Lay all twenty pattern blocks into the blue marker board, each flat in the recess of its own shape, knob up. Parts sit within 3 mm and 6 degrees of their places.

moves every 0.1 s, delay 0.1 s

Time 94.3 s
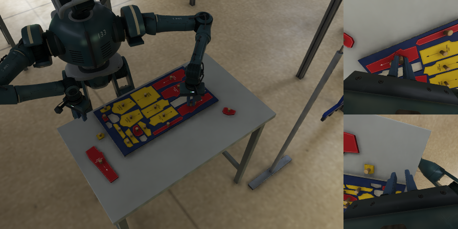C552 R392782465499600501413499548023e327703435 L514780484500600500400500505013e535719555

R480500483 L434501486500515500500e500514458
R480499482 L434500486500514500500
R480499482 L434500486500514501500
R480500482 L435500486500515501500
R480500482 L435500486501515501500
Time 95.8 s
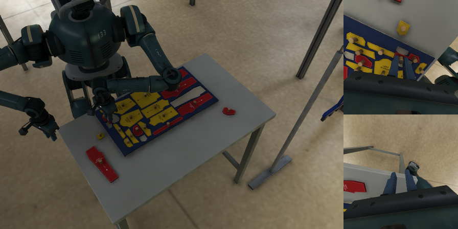C552 R364784440499600501413499548023e295707455 L424782465500600501427500568013e496736484

L498507500
R500500500 L500506500
hold
hold
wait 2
L500505500
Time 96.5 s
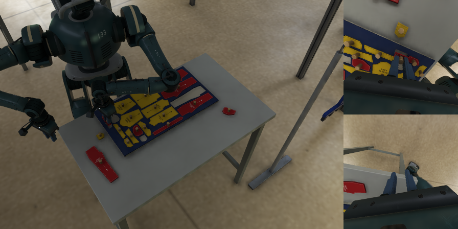C552 R364784440499600501413499548023e295707455 L424784464500600501427499569013e496737484

L500510500
L501512500
L500510500
L500508500
L500506500
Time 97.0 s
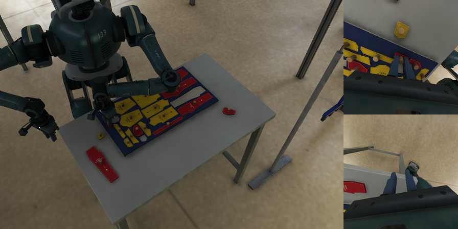C552 R364784440499600501413499548023e295707455 L424789464500600501427499569013e496740485

L500504500
L500503500
L500502500
hold
hold
L500501500500500500511
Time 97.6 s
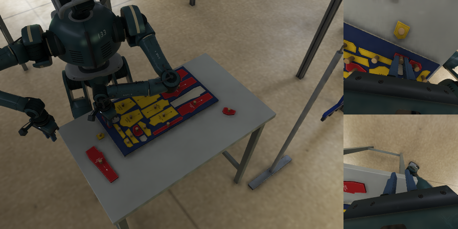C552 R364784440499600501413499548023e295707455 L424791464500600501427499569013e496740485

hold
hold
hold
L500496500
R499500500 L500490500
R498499501 L499485499
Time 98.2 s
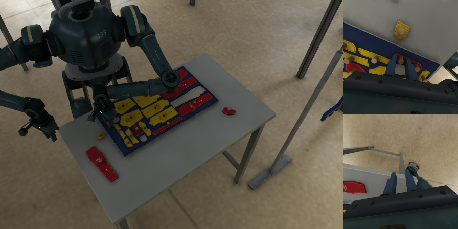C552 R364784440499600501413499548023e295707455 L424790464500600501427499569024e496739485

R496499502 L499484495
R494499502 L499487485500499500500
R492499503 L498492470500498500500
R491499503 L497496455500497500500
R491500503 L496498443500495500500
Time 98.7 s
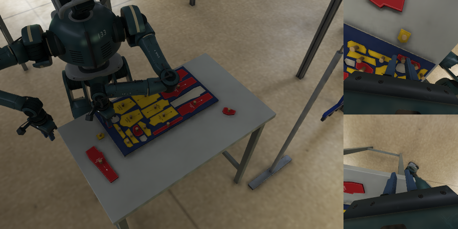C552 R361784441499600501412499548023e291708458 L423784456500600501426499567024e492735481

R491500503 L496499437499495500500
R491501503 L496500434499495500500
R492501503 L497501439499495500500
R493502503 L497504448499496500500
R495501502 L498505462499497500500
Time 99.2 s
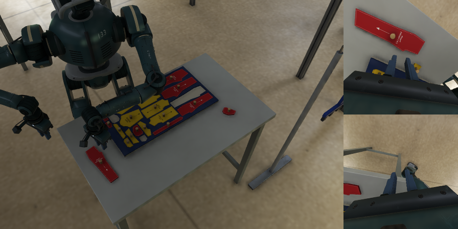C552 R357784443499600501413499548023e287709463 L422784424500600501420499560024e475731473

L499506477
R499500501 L500507489
L500508496e498500500
Re502497499 L499507500
hold
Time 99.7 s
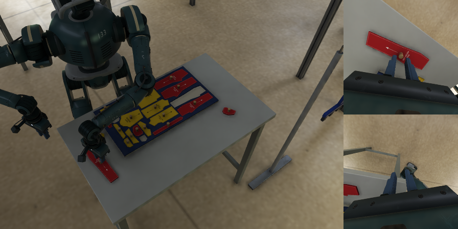C552 R356784443499600501412499548023e287709464 L421787415500600500419500559024e469730472

L500501500
hold
hold
hold
L500505500
L500511500
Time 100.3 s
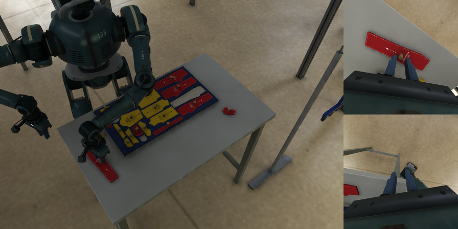C552 R356784443499600501413499548023e287709464 L421788415500600500419500559024e469731472

L501513500
L501511500
L500507500
L500504500
L500502500
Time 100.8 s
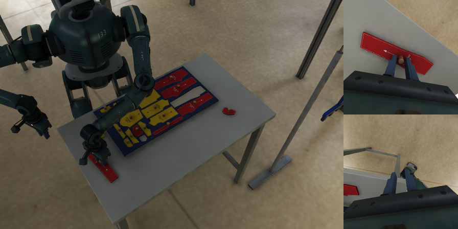C552 R356784443499600501413499548023e287709464 L421793415500600500419500559024e469733473

hold
hold
L500500500500500500476
hold
hold
hold
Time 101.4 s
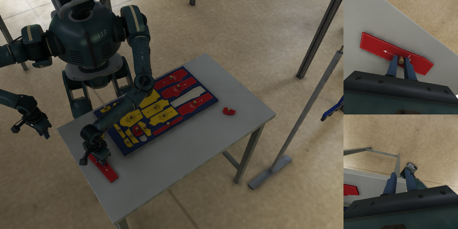C552 R356784443499600501413499548023e287709464 L421794415500600500419500559013e469733473

hold
hold
R502500500 L500488500
R504499500 L500477500
R509499501 L502473502500501500500
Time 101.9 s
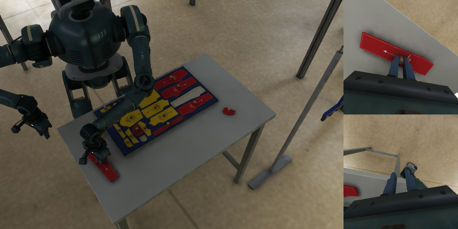C552 R356784443499600501413499548023e288709463 L421789415500600500419500559013e469731473

R515498502 L506476507500503500500
R521497502 L517482516500508500500
R525496502 L529488525500513500500e543497510
R527496503 L539495535501518500500e554500518
R527497503 L546498542501522500500e560501526
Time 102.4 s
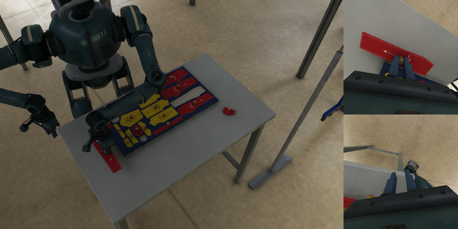C552 R367783445499600501413498548023e297705453 L432781425500600500431500572013e487729477

R527499503 L549500547501524500500
R527500503 L550500547501524500500
R526500503 L550500547501524500500
R526500503e526494483 L550500547501524500500
R527501503e530495483 L551501548501524500500
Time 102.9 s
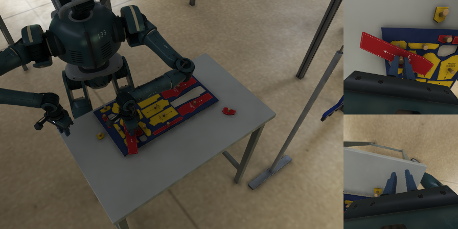C552 R381783446499600501413498549023e311703442 L458780450500600500467500595013e516729498

R527501502e528496485 L551501547500525500500
R527501502 L551501547500525499500
R527500503 L550501547501524499500
R527500503 L550500547501524500500
R526501503 L550500547501524500500
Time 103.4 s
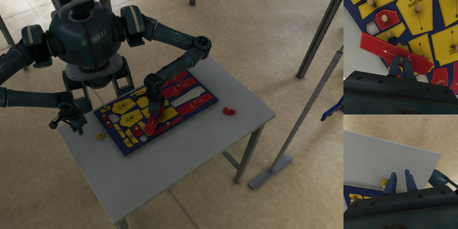C552 R395783447499600501413498549023e326702435 L484780474500600500511500599013e533724532

R526501503500500499500 L549500546500524500500
R527501503 L549500546500524499500
R527501502 L550500546500524499500
R526501503 L549500545501524500500
R522504502e525500497 L542502539501521500500
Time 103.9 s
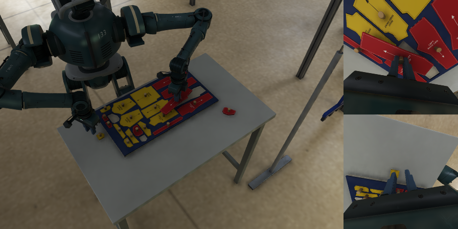C552 R409783449499600501413499549023e341703432 L510780498499600499552501586013e533713569

R518507502 L534504532500517499500
R511507501 L522506520500511499500
R506505500 L512506510500506500500
R502505499 L504507504
R500506500 L501507501
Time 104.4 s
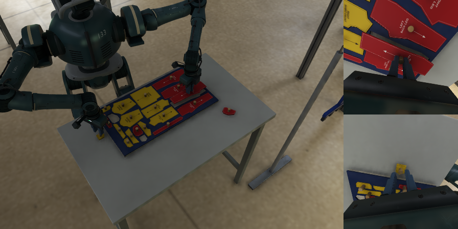C552 R415787449499600501413499549023e347704431 L520783508499600499566501575013e528708581

R500505500 L500505500
R500502500
hold
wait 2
R500505500 L500505500
R500511501 L500510500
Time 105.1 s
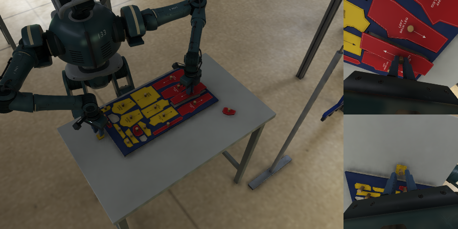C552 R415788449500600501413499549023e348705431 L520785508499600499566501575013e528708580

R500513501 L500512501
R500511500 L500510500
R500508499 L500508500
R500505500500500500476 L500506500
L500504500
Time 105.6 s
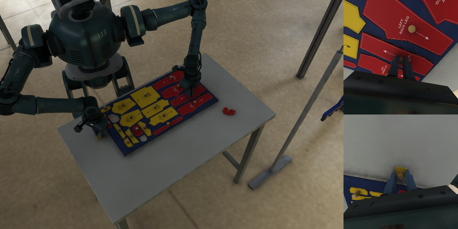C552 R415793449499600501413499549023e349709431 L520790508499600499566501575013e529709579

R500500500 L500503500
L500502500
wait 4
L500500500
hold
hold
hold
L500500500500500500511
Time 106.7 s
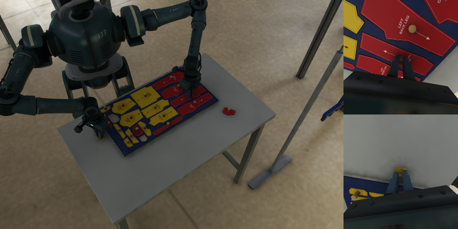C552 R415794450499600501413499549012e349709431 L520791508499600499566501575013e529709578

hold
hold
hold
R500496500 L500498500
R500485500 L500492500
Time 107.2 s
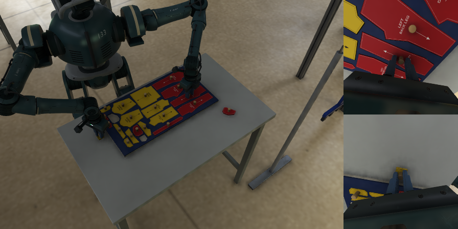C552 R415793450499600501413499549012e348708431 L520791508499600499566501575024e529709579

R501476500500501500500 L501486500500499500500
R503474500500503500500 L503484498
R510478499500509500500 L510486495500497500500
R521485498500519500500 L521491490500494500500
R533491497500529500500 L532495485500490500500
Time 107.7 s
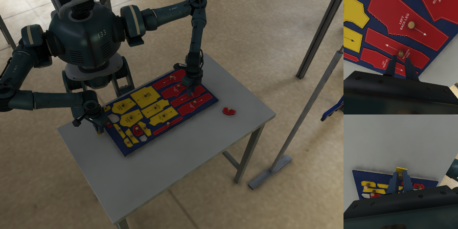C552 R419782449500600501421499561012e350703431 L525784506500600499562501578024e529709579

R543496497500538500500 L542498480500487500500
R550498496500544500500e548500506 L548499477500485500500
R553500496500548500500 L551500476501484500500
R553500495500548499500 L551500476501484500500
R552500496499548499500 L551500476500485499500
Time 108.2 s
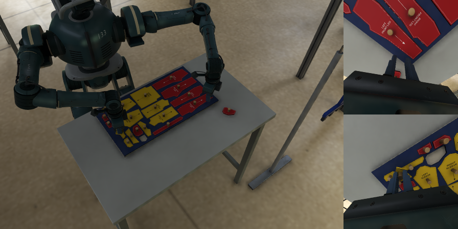C552 R445781447499600501487498599012e374704435 L549783495499600500539500592024e533715566

R549501496499545500500 L548501478500485499500
R543504497500539500500 L542504481500487499500
R533506497500529499500 L532506485500490499500
R519506498499518499500 L519506491500494499500
R509506499499509499500 L509506496
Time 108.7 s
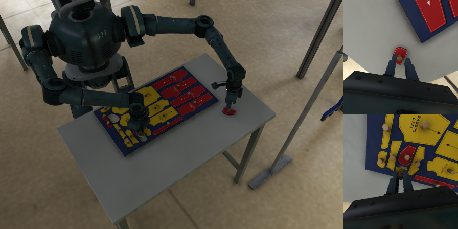C552 R464783446499600501546499589012e392708443 L568785486499600500520500598024e535720552

R503506499 L503506499
R501507500 L501506499
L500504500
L500502500
hold
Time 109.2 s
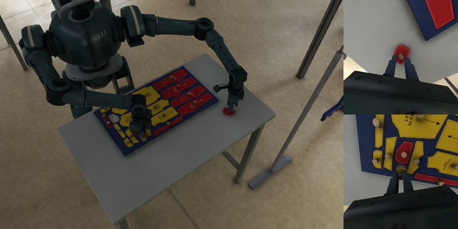C552 R465785446500600501549499587012e393710443 L569788486500600500520500598024e535721551

R499500499
hold
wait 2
R500505500 L500505500
R500510499 L500511500
R500512499 L500513500e500499498
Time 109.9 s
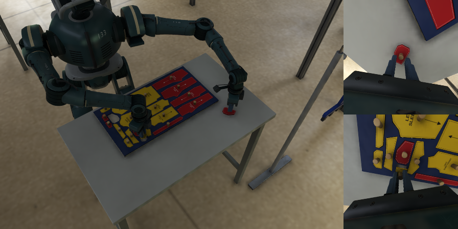C552 R465786445500600501548499587012e393711443 L569789486500600500520500598024e535721551

R500510499 L500510500
R500508500 L501506500
R501506501 L500505500500500500476
R501504500
R500504500
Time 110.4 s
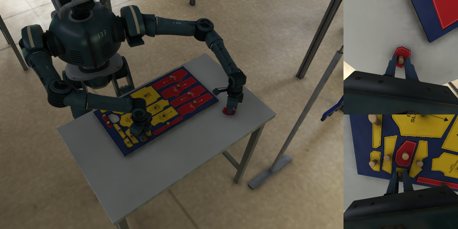C552 R465791445500600501548499588012e393713444 L569793485500600500520500598014e535721550

hold
hold
R500501500500500500511
hold
hold
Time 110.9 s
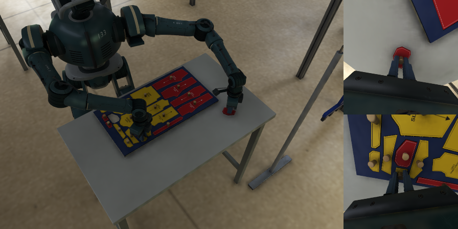C552 R465792445500600501548499588023e393714444 L569793485500600500520500598012e535721550

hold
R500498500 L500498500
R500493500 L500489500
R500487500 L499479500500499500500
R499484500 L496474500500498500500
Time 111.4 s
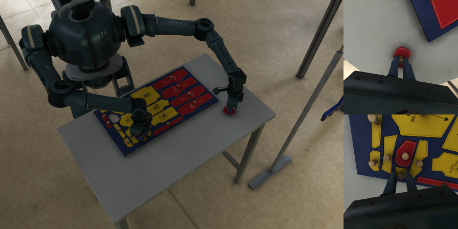C552 R465789445500600500548500587023e393712444 L569789485500600500519500598012e535720551

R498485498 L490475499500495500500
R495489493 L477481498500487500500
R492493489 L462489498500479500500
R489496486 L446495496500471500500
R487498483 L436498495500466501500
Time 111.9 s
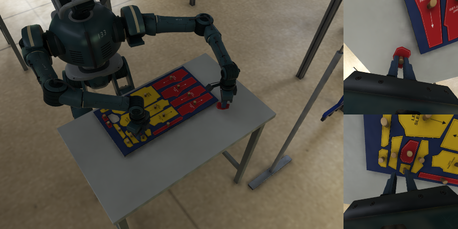C552 R462784441500600500549500587023e389709441 L554780484501600500490500600013e535718557

R487499481 L431500495500463501500
R486499480 L429500495500461501500
R486499481 L429500495500461501500
R486499481 L428501495500462501500
R486500481 L429501495500462501500e501507475
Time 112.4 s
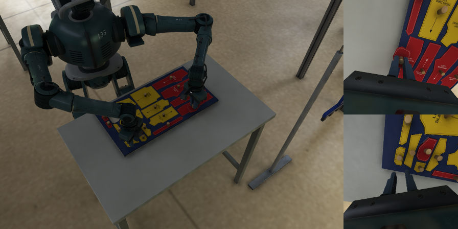C552 R455783431500600501548499588023e382709438 L517780482501600500430500571012e535719554

R486500481 L428501494500461501500e500507465
R486500481 L429500494500461501500e498511459
R486499480 L428500494500461501500
R486499481 L429500494500461501500
R486499481 L429500494500461501500
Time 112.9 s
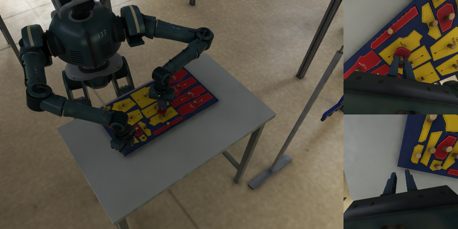C552 R447783421500600501548499588023e376709435 L480780479500600501401500510012e533726531

R486499481 L428500494500461501500
R486499481 L430501494500461501500
R486499481 L429501494500461501500
R487500482 L432500494500462500500e453510441
R489504484 L440502495499467500500e455500450
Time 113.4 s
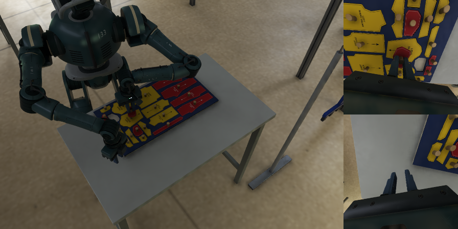C552 R440782411500600501548499588023e371709434 L443780476500600501417500444012e513737498

R490507487 L452504495499474500500e462502465
R494506492 L470506497500483501500e475507482
R497503496 L484506499500490501500
L494507500
L498507500
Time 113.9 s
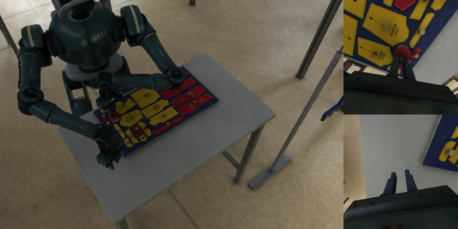C552 R437785407500600501548499587023e369711433 L428783474500600500436500423012e501739488

L500505500
L501502500
hold
hold
R500500499
hold
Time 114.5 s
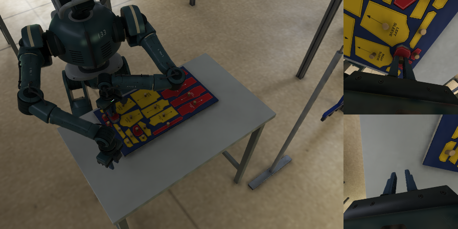C552 R437785407500600501548499587023e369711433 L428785474499600500436500423012e501739488

R500500500
hold
L500501500
L500505500
L499510500
L499511500
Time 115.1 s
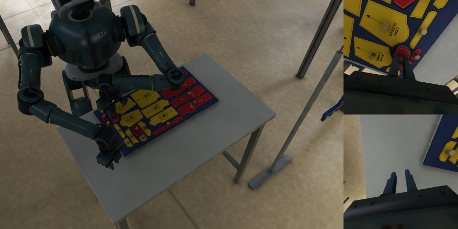C552 R437785407500600501548499588023e369711433 L428787474499600500436500423012e501740489

L500510500
L500508500
L500506500
L500504500
L500503500
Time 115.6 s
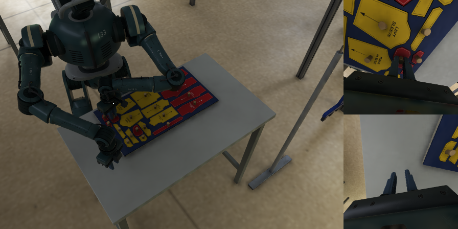C552 R437785407500600501548499588023e369711433 L428790475499600500436500423012e501742490

hold
hold
L500501500500500500512
hold
hold
hold
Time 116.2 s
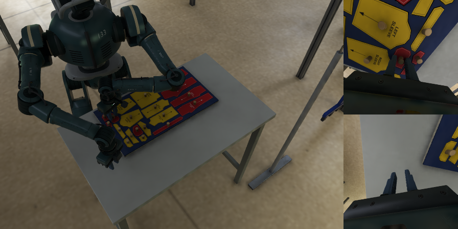C552 R437785407500600501548499587023e369711433 L428791475499600500436500423024e501742490

R500497500 L500498500
R500491500 L500494500
R500479500 L500483500
R500466500 L499469500e500481491
R500463500 L499459500e501467487
